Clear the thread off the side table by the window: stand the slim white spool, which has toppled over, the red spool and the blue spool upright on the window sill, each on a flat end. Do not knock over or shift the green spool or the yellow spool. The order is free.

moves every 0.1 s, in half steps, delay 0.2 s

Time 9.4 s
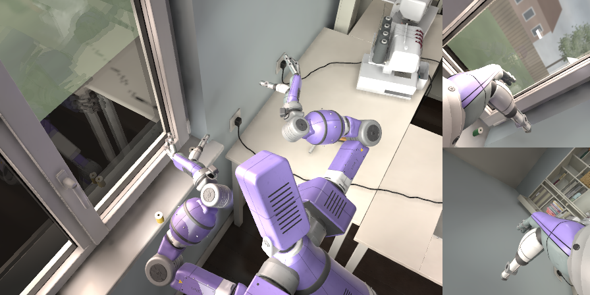C554 R530743502437497578571459557096t515488623i521606624m504606625r487607622e607788467 L458753442509497600600496491096t515512623i521394624m504394625r487393622e438805358

hold
Rm500498500
Ri498500500m500481499r500489501
Ri496500500m500456485r500458494
Ri495500500m502446462r502437467
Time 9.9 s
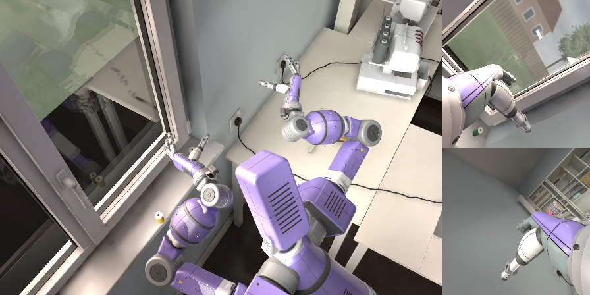C554 R530743502437497578571459557096t515488623i521606624m504600625r487604622e607788467 L458753442509498600600496491096t515512623i521394624m504394625r487393622e438805358

Rm502461457r503452448
Ri498500500m502484471r502481459
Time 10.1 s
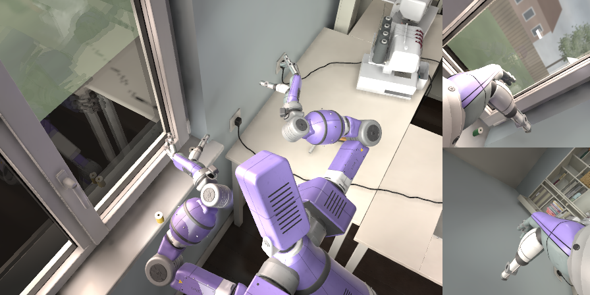C554 R530743502437497578571459557079t515488623i517606624m504559607r488560612e607788467 L458753442509498600600496491096t515512623i521394624m504394625r487393622e438805358

Rr501497481
Rm500499494r500499493
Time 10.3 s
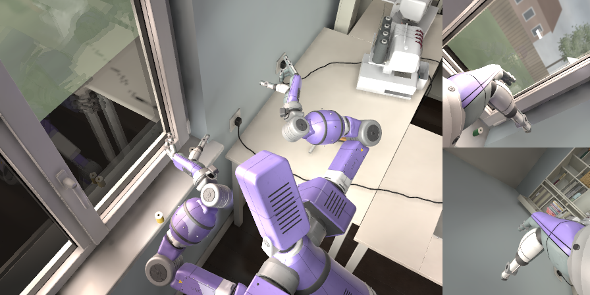C554 R530743502437497578571459557071t515488623i516604624m506544581r490540574e607788467 L458753442509498600600496491096t515512623i521394624m504394625r487393622e438805358

Rm500500495r500500495
R499502503499500498500
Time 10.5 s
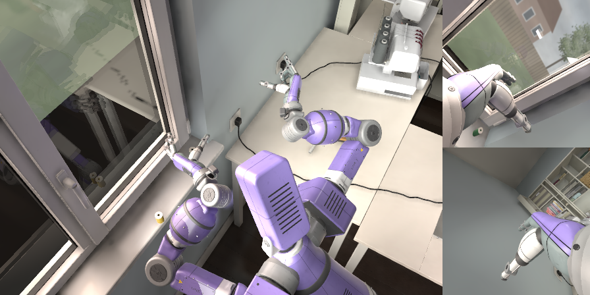C554 R530743502437497578571459557072t515488623i515605624m506543578r490539569e607788467 L458753442509498600600496491096t515512623i521394624m504394625r487393622e438805358

R494508511497500493500
R488518527491502484500e507484490
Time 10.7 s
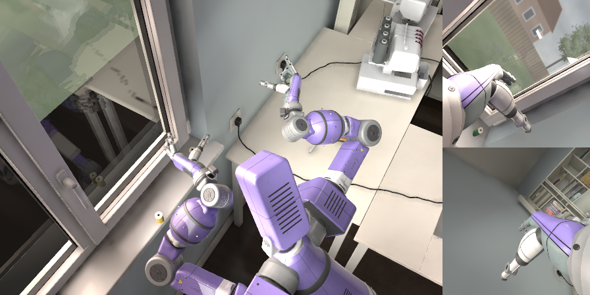C554 R529743503437498578571458557072t515488623i515606624m506543574r490540566e607788467 L458753442509498600600496491096t515512623i521394624m504394625r487393622e438805358

R488532547485502476500e513474479
R495546562478504470500e517472475
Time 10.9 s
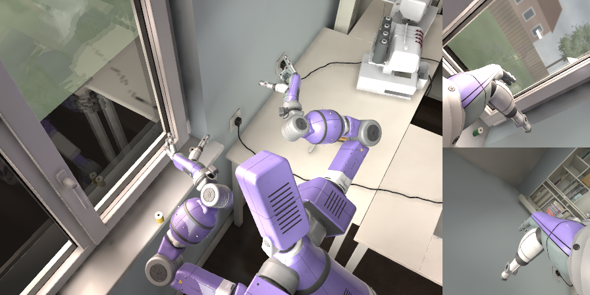C554 R528745505437504578569457558072t515488623i515606624m506543574r490540566e607786467 L458753442509498600600496491096t515512623i521394624m504394625r487393622e438805358

R506560576473506468500e521468469
R525568585468508468500e526464460
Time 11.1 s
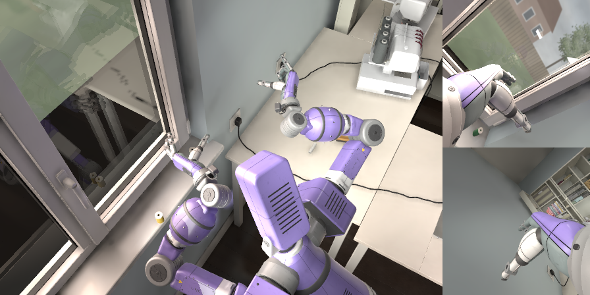C554 R528750512440517578565454560072t515488623i515606624m506543574r490540566e609783464 L458753442509498600600496491096t515512623i521394624m504394625r487393622e438805358

R552574591464510473500e530464454
R578574586462512480500e531468451
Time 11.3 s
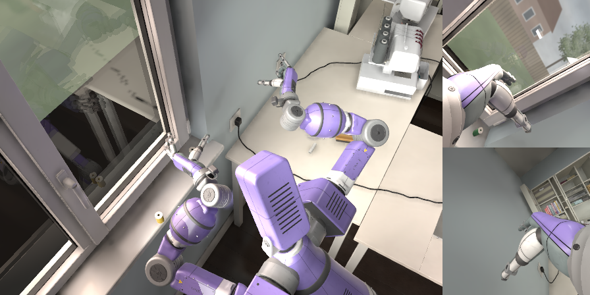C554 R530758521445532577561454564072t515488623i515606624m506543574r490540566e612780460 L458753442509498600600496491096t515512623i521394624m504394625r487393622e438806358

R598570577465514485500e530472449
R608562565468516492500e527476448
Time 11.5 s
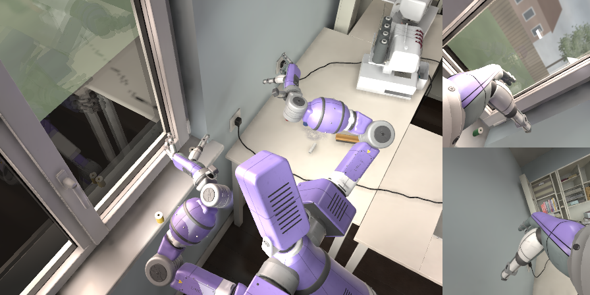C554 R538767530451547573561458567072t515488623i515606624m506543574r490540566e615776455 L458753442509497600600496491096t515512623i521394624m504394625r487393622e438805358

R609552552473516499500e523480453
R600540538479514503500e520486461
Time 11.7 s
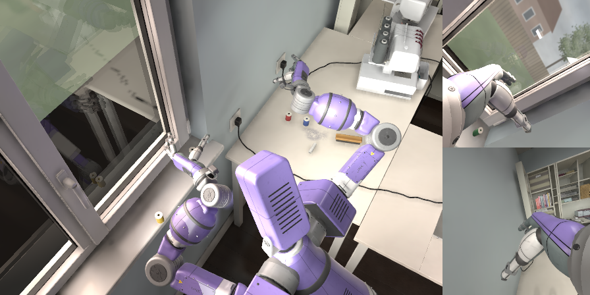C554 R549774537456557570563464569072t515488623i515606624m506543574r490540566e618774450 L458753442509498600600496491096t515512623i521394624m504394625r487393622e438806358

R579528524486512502500e516492471
R550516513492508501500e508494483
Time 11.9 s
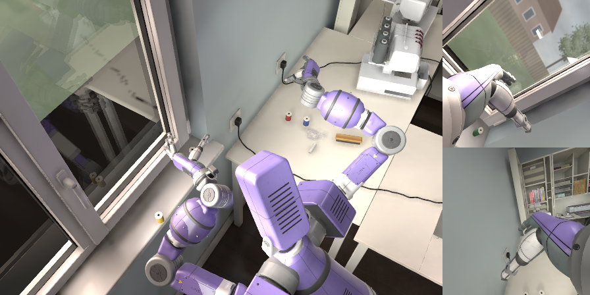C554 R561779542459562567567470568072t515488623i515606624m506543574r490540566e620773445 L458753442509498600600496491096t515512623i521394624m504394625r487393622e438805358

R522508505
hold
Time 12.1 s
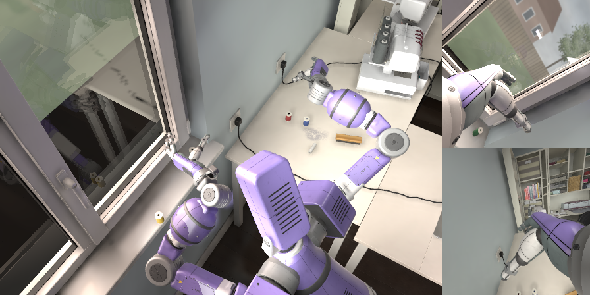C554 R567781543461564566569473567072t515488623i515606624m506543574r490540566e622772443 L458753442509498600600496491096t515512623i521394624m504394625r487393622e438805358

hold
R503516501t500502500i500499500 L493496484
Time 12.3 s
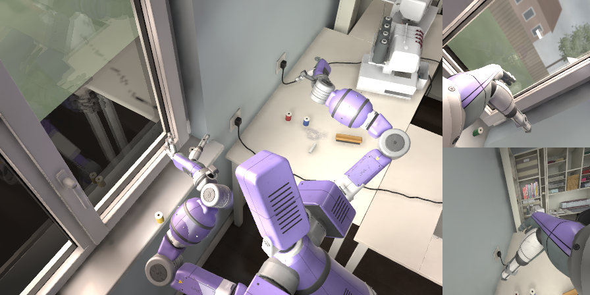C554 R568781543461564566570473567072t515488623i515606624m506543574r490540566e622772443 L458753442509498600600496491096t515512623i521394624m504394625r487393622e438805358

R509536505498502501500t500507502i500493502 L484490465
R514554507496504500500t500512501i500488501 L476484447
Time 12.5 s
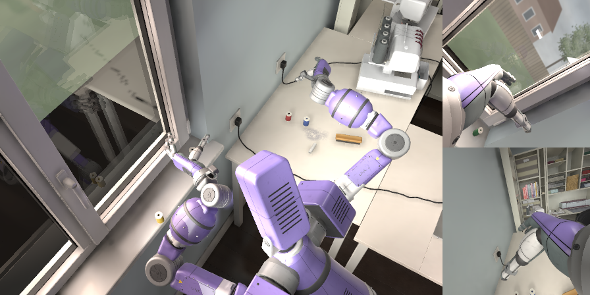C554 R568783544461564566570473567071t515488623i515605624m506543574r490540566e622772443 L457753441509497600600496491096t515512623i521394624m504394625r487393622e437806358

R519568507494504501500t500515501i500485501 L471480434
R522580510492508501500i500488500 L464478424e480496437
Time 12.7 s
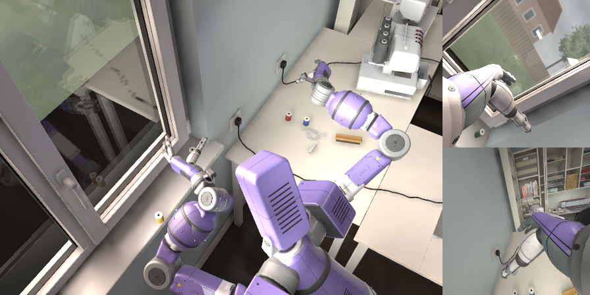C554 R570790545462565566571475566056t515498625i515595626m506543574r490540566e623774443 L454751434509498600600496491096t515512623i521394624m504394625r487393622e436806354

R525592511489512500500t500510500i500488500 L462476414
R525598511487514501500t500511500i500490500 L460474411
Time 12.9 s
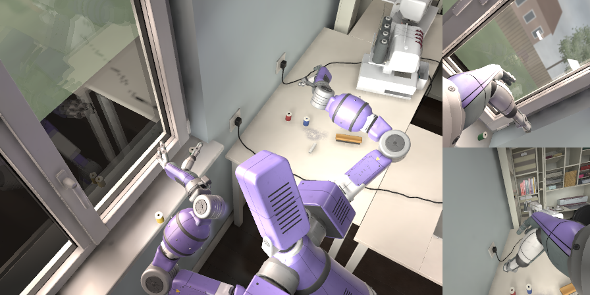C554 R572797545463567565572477565047t515504625i515588625m506543574r490540566e623776443 L451749428509498600600495491096t515512623i521394624m504394625r487393622e434806347

R523604512486514502500t500511500i500491500m500500499r500500499 L459474409
R524604514486514504500t500499500i500499500m500500501r500500499 L457474410
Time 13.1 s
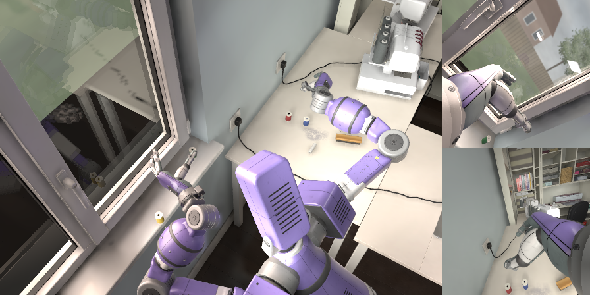C554 R575810547466570563576481562034t515512625i515580625m506543574r490540566e623778445 L446745415509497600600496491096t515512623i521394624m504394625r487393622e432806340

R523602512488514503500t500501500i499500500m500500501r501500500 L458474411e493504426
R525600511488514503500t500509499i500489499m500500499r500500499 L458474411e498500426
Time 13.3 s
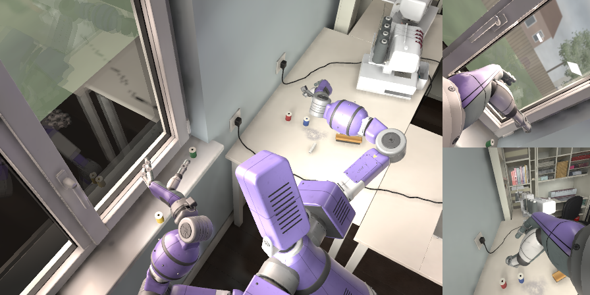C554 R578822548468572561580485559033t515513625i515578626m506543574r490540565e623780448 L441743406509498600599496491096t515512623i521394624m504394625r487393622e431806333

R525602511486514504500t502525495i503474494m500500497r500500497 L461474412
R523604512485514505500t500502500i501500500m500501500r500500501 L465478422
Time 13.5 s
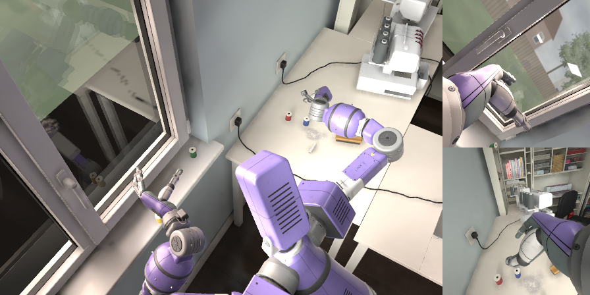C554 R580830549470574560582488556029t515516625i515576625m506543574r490540565e622783450 L438741399509498600599496491096t515512623i521394624m504394625r487393622e431806325

R520602511486514504500t499491501i499513502m500500502r500500502 L472482438
R519598509486512504500m500500502 L478488455
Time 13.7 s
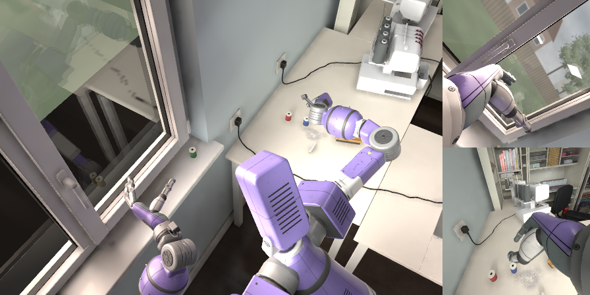C554 R582841550472577557585492552010t516528623i517562623m506544573r490540564e620786454 L434738390509498600600496491096t515512623i521394624m504394625r487393622e431807319

R519594509488512503500i499506500 L483490466
R517580508493508503500 L492494482
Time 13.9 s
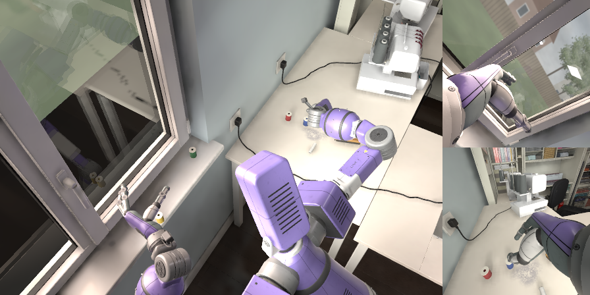C554 R584852551473579555587496549028t515517624i515577626m506543574r490540566e618789457 L432737384509498600600496491096t515512623i521394624m504394625r487393622e431807315

R512566508495506502500 L498498495
R511552504
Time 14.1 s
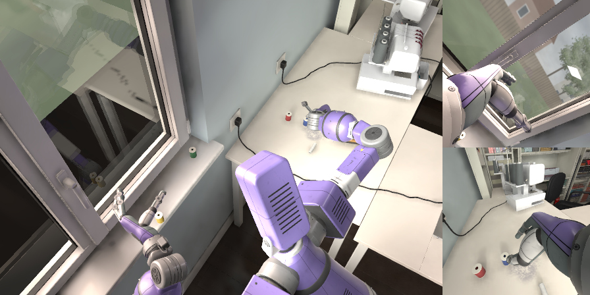C554 R587863552474581553589499546030t515516625i515578625m506544574r490540566e617791460 L430736382509498600600496491096t515512623i521394624m504394625r487393622e432807314

R508538503
R505520502
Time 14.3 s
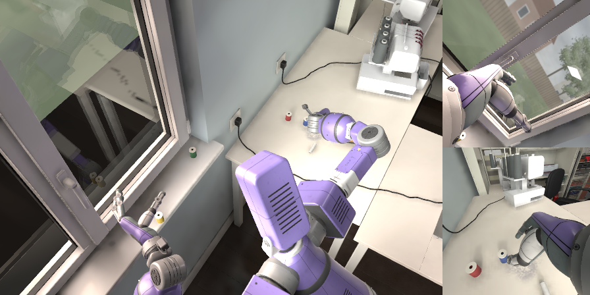C554 R587867552474581553590500544030t515516625i515578625m506544574r490540566e615794462 L430736382509498600600496491096t515512623i521394624m504394625r487393622e432807314

R500506500
hold
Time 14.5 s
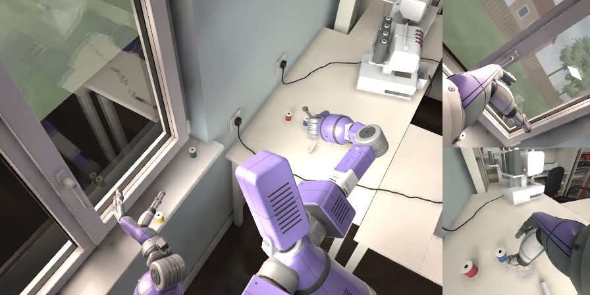C554 R588870553474581553590500544030t515516625i515578625m506544574r490540566e615794463 L430736382509498600600496491096t515512623i521394624m504394625r487393622e432807314

hold
R495510509t500503500i500497500
R488522518t500505500
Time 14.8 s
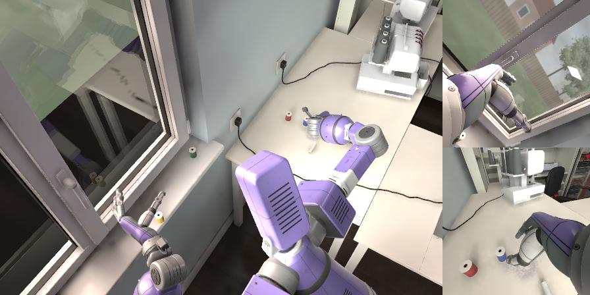C554 R588870553474581553590500544030t515516625i515578625m506544574r490540566e615794463 L430736382509498600600496491096t515512623i521394624m504394625r487393622e432807314

R484536527t501509499i501493499m500500498r500500498
R481542531t500501500i500499500m500500499r499500500
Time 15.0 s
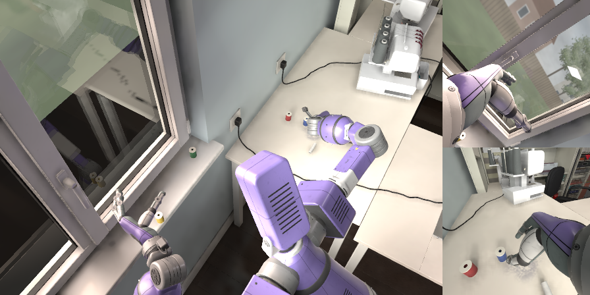C554 R587872554474581553590500544027t515518625i515576625m506544574r490540566e613796465 L430736382509498600600496491096t515512623i521394624m504394625r487393622e432807314

R483542530t500498500m500500501r500500501
R485538524t500501500i500499500m500500501r500500501
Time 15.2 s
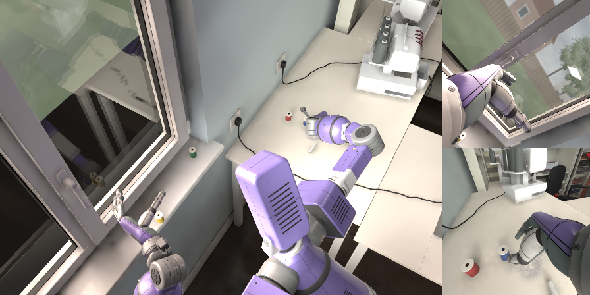C554 R585875557474581552590500544021t515522624i516573625m506544573r490540565e610800468 L430736382509498600600496491096t515512623i521394624m504394625r487393622e432807314

R488532518t500504500i500496500
R494524511
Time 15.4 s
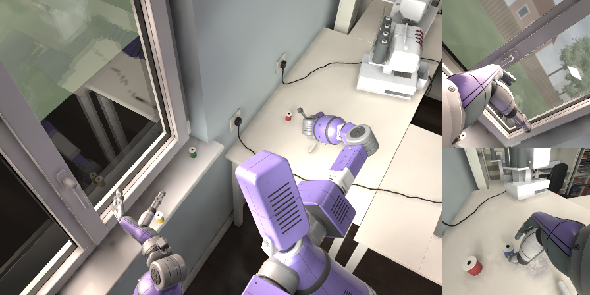C554 R584880560474581552590500544024t515520624i515575625m506543574r490540566e607804470 L430736382509498600600496491096t515512623i521394624m504394625r487393622e432807314

R498514505t500504500i500496500
Rt500504500i500496500
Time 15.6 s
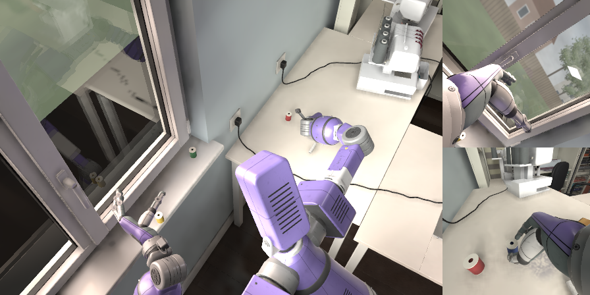C554 R583883562474581552590500544020t515523624i516572625m506543574r490540566e606806472 L430736382509498600600496491096t515512623i521394624m504394625r487393622e432807314

Rt500504500i500496500
Rt500504500i500496500
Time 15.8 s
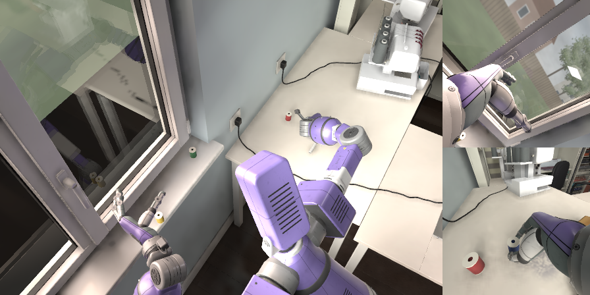C554 R582884562474581553590500544016t515526624i516569625m506543574r490540566e605806472 L430736382509498600600496491096t515512623i521394624m504394625r487393622e432807314

Rt500504500i500496500
Rt500502499i500498499
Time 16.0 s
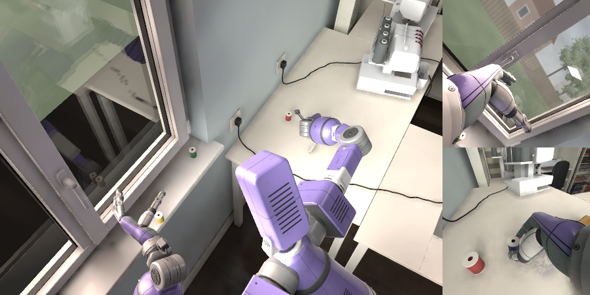C554 R582884562474581553590500544013t515528625i516568625m506543574r490540566e605806472 L430736382509498600600496491096t515512623i521394624m504394625r487393622e432807314

R500496500t500506498i500494498m500500498r500500498
R500484500t501510497i501490497m500500497r500500497
R499468498m500500497r500500497
